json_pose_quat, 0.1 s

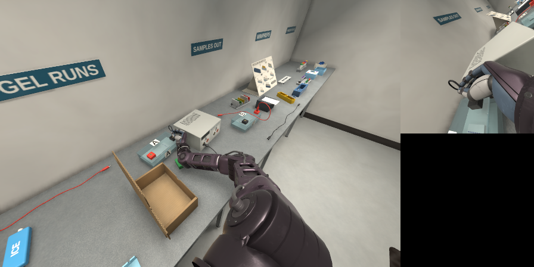R 601 -435 110, 100 6 -2, 6 -100 2, 2, tips 18 31 104, 21 45 105, 2 47 106, -9 35 47, -18 35 43. Base. Head -50 40. Camera 101 -67 614, 49 -58 -65, -77 -64 0
{"arm": {"position": [0.601, -0.435, 0.110], "rotation": [0.014, -0.713, -0.025, -0.701], "gripper": 0.002, "thumb": [0.018, 0.031, 0.104], "index": [0.021, 0.045, 0.105], "middle": [0.002, 0.047, 0.106], "ring": [-0.009, 0.035, 0.047], "little": [-0.018, 0.035, 0.043]}, "base": [0.000, 0.000, 0.000], "head": [-0.876, 0.705]}

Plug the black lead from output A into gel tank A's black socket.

{"arm": {"position": [0.602, -0.434, 0.101], "rotation": [0.015, -0.717, -0.025, -0.696], "gripper": 0.000, "thumb": [0.016, 0.054, 0.093], "index": [0.018, 0.034, 0.100], "middle": [0.004, 0.034, 0.099], "ring": [-0.009, 0.036, 0.047], "little": [-0.018, 0.034, 0.043]}}
